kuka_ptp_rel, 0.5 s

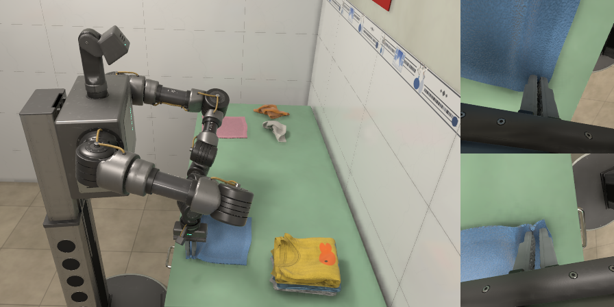R joints 80 22 -120 130 -68 -28 117, 316 -176 795, -1 1 -100, -98 21 1, 9. L joints 82 -2 -116 108 -67 -15 -83, 359 22 796, 0 0 -100, -98 21 0, 4. Torso joints 752. Base. Camera 283 -1192 1838, 13 84 -53, 99 -14 3

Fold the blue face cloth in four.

R: PTP_REL {A1 5.94, A2 2.03, A3 1.76, A4 1.25, A5 0.64, A6 8.61, A7 -1.29}
R: GRIP(5.4)
L: PTP_REL {A1 4.12, A2 0.82, A3 3.26, A4 0.34, A5 -1.46, A6 5.97, A7 -0.57}
L: GRIP(0.0)
